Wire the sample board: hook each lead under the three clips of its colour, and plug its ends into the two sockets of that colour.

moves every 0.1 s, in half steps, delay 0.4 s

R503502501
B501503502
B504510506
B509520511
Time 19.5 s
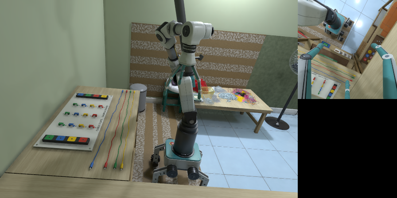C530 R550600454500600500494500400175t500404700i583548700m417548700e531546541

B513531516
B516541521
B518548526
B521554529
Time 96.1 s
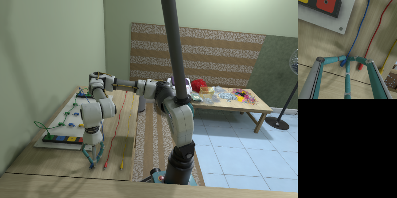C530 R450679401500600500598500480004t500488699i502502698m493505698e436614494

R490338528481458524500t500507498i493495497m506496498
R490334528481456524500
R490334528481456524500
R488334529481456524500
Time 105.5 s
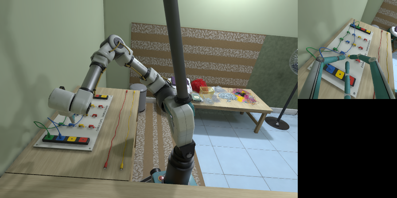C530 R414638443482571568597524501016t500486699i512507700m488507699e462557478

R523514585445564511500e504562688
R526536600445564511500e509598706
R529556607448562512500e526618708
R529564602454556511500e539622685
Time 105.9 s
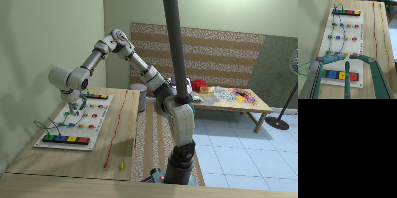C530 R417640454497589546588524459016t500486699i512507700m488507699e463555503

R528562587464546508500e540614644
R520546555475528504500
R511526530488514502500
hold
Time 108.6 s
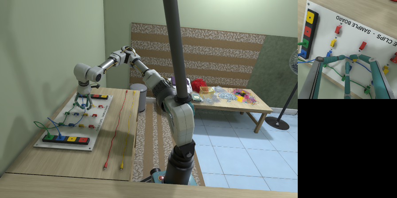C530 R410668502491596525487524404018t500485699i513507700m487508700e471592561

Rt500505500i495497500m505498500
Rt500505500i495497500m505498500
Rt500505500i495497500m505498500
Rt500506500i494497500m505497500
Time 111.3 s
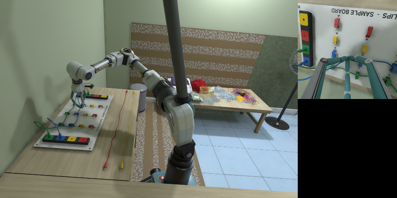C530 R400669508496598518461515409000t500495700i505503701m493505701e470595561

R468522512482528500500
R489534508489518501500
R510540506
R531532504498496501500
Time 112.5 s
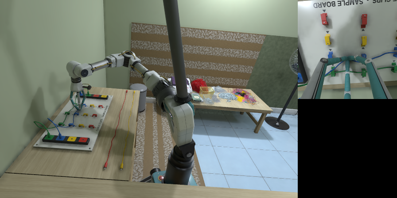C530 R398675509500600500444500417000t500495700i505502701m493505701e473600565

Rt500491500i508506499m495503499
R502502504500500500500t500491501
Rt500497500
Rt500501500i500500501
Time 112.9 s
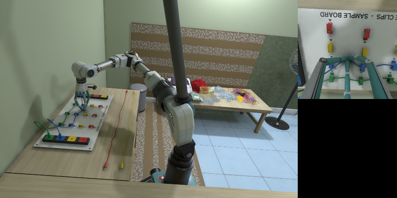C530 R405676509500600500452500412003t500493699i506502700m491505700e477601569

R501498502t500497500i503502500m497502500
R494480501i504502500m496502500
R488456502
R483428502
R486408503t500503500i497498500m502499500
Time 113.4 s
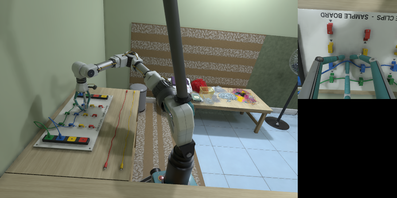C530 R405676509500600500452500412018t500485699i513508699m487508699e477601569

R492396502500496500500t500502499i497498499m503498499e490452476
R498398501500490500500t500507498i492495497m508495497e493454479
R504422500500476500500t500502500i498499500m503499500
R512456498500464500500t500502500i497498500m502499500
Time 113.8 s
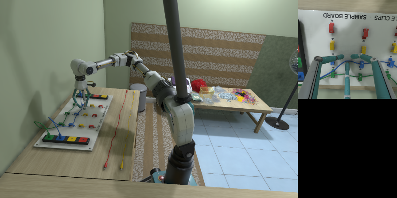C530 R404670509500600500452500412026t500481699i517510699m483509699e477599568

R517482498500454500500t500498501i502501502m498501502
R519496497500450500500t500502500i498499500m502499500
R520498496500448500500t500506498i493496497m508496497
R520500496500448500500t500500501i501501500m499500500
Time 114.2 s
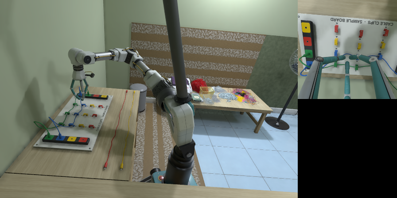C530 R403654509500600500457500410013t500487698i511506698m489506698e476594566

R520500496500448500500
R520500496500450500500e498494496
R521502498500450500500t500499500m498501501e502494499
R520500496500448500500
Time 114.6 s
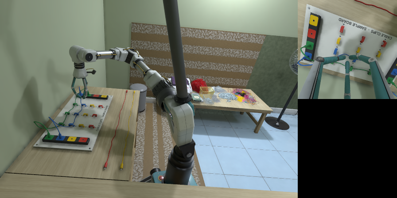C530 R405651508500600500482500402009t500488698i509505698m491505698e477594567

R521500498500448500500
R520500496500450500500
R519502497500454500500
R517500498500462500500
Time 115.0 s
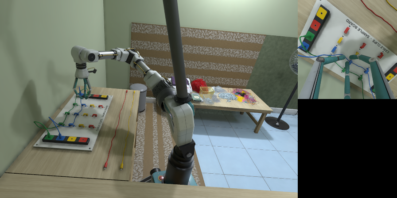C530 R408651507500600500511500401016t500486700i512507699m488507699e478595568

R511500499500474500500
hold
hold
hold
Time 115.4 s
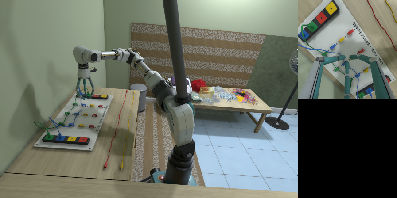C530 R411651506500600500538500408016t500486699i512507699m487507699e479596569

hold
R481508519514492501500t500499500i501500500m500501500
R457516539529484503500e463478465
R430524560545474503500e448470448
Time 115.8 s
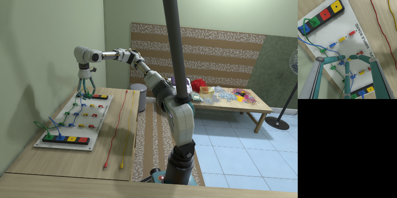C530 R413651506500600500548500413016t500486699i512507699m487507699e479597569

R417530574555468505500e447474447
R425536572550470505500
R442542562539476504500
R465546546524486503500
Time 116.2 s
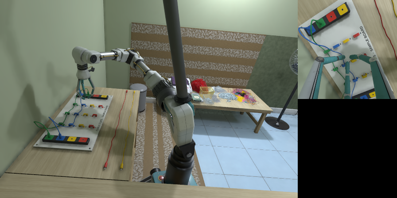C530 R409652510499600509553508416017t500485699i513507699m487508699e478596568

R481544533t500503500i498499500m502498500
R492534520t500505500i496498500m504497500
Rt500505500
Rt500505500i496498500m504498500
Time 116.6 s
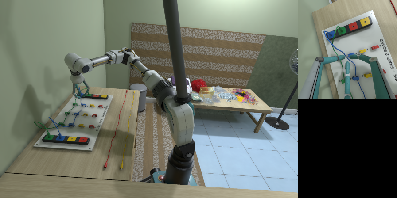C530 R397657522494594533565529429017t500485700i513507699m487508699e471594561

Rt500505500i496498500m504498500
Rt500505500m504498500
Rt500506500i496498500m505497500
Rt500506500i495497500m506497500
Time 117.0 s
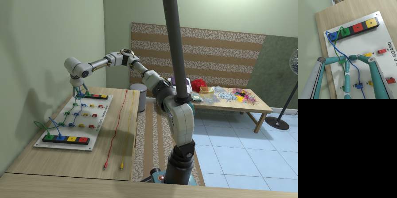C530 R395662525493593537566532432008t500490699i510505699m491505699e470596561

Rt500507499m506496499
Rt500507499i494495499m508496499
Rt500505498i496496498m505497498
Rt500509496i491493495m511494495
Rt500514494i485489493m516491492
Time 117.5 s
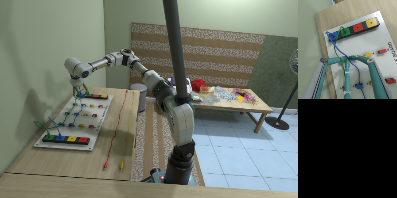C530 R395662525493593537566532432003t500494701i508506701m493504701e470596562

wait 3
R514506509491506500500
R525510516484512499500
R538516525475520500500
R545520528468526499500
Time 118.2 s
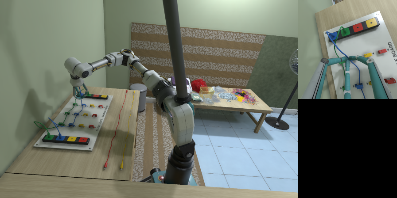C530 R395662525493593536566532432001t500496700i507506701m494504701e470596562

R548524531463530499500
R550524535462530497500
R549528533462530497500
R544534531465526498500
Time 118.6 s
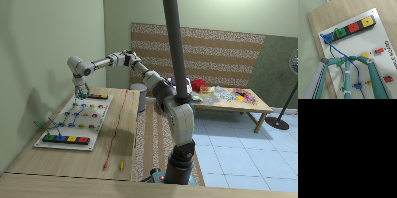C530 R399664527495596528561525425001t500496700i507506701m494504701e473598565

R530546523475520500500
R512552514486510499500
R485544506495500498500e486496494
R459528504497492499500e466480479
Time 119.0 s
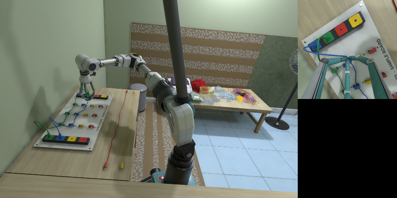C530 R407668530499600508547508412001t500496700i507507701m494504701e484606574

R442510501500488500500e452468469
R434504503500484500500
R428502502501484502500
R428502502501482502500
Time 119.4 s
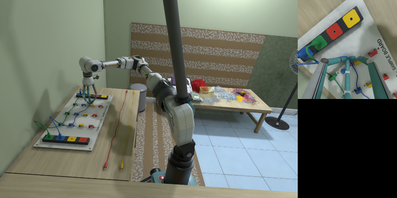C530 R408675532500600500542500409001t500496700i507507701m494504701e489611578

R428502502501484502500
R435502501500484500500i486489494
R454502502t500507496i490492495m509494495
Rt500497498i499497497m500500497
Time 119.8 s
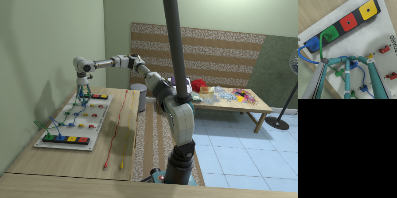C530 R397676532500600500550500413000t500496700i507507701m495503701e482606573

R492502502499498503500t500490499i505500499m493503499
Rt500490500i505502500m493505500
Rt500491501i504503501
Rt500494501i502503500
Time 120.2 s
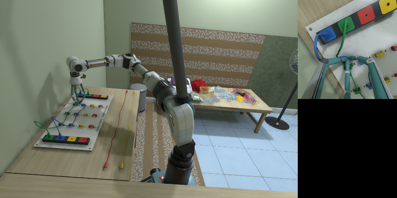C530 R387676532501600500556500417000t500495700i507506700m495503700e474604567

Ri501503500
R502498504t500495500i503504500m496503500
R508484502t500492500i505506500m493504500
R513466502i505506500m492505500e501482497
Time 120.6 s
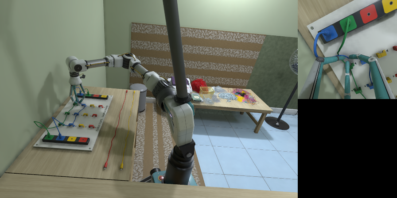C530 R386676532500600500557500418015t500485699i513506700m489506699e473604567

R517444502m493504501e503474496
R517426502i501500500m498501500
R514412501i498498500m502499500
R508406498t500501500i498498500
R491416480500506500500t500504500i496497500m504498500
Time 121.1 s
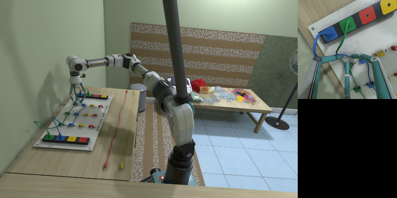C530 R387674532500600500557500418029t500478699i518511699m483509699e474603567

R472432460499512498500t500505500i496497500m504498500
R458458447501516497500t500505500i496497500m504498500e447454435
R455478445500514500500t500505500m503498500
R468492461500510500500t500502499i497498499m503498499
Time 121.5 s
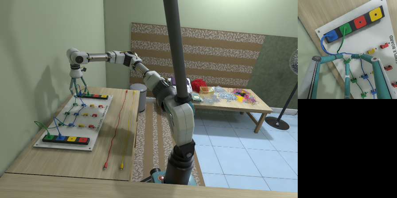C530 R389660532499600500557500418030t500477699i518511699m482510699e475599567

R484496479t500506498i491495497m508495497
Rt500501500i498499500m501499500
Rt500504500i496498499m504497499
Rt500498501i505503502m496503502
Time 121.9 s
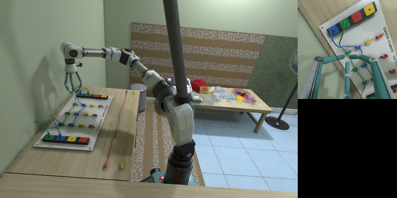C530 R384651524500600500551500414019t500483699i513508699m487508699e469593560

hold
R515504510499508503500t500494501i508504501m493504501
R537504523500522509500
R569504540500542513500
